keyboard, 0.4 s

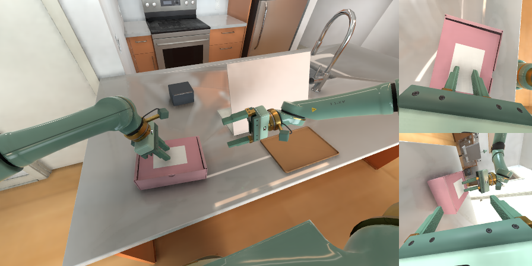R 95 363 337, -95 27 -17, -27 -96 -5, 110. L -115 427 308, 41 91 9, 19 1 -98, 30. Base. Camera 520, 0 73 68, 100 0 0

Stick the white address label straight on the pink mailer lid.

R> d2 r2 L> d6 f13 w1
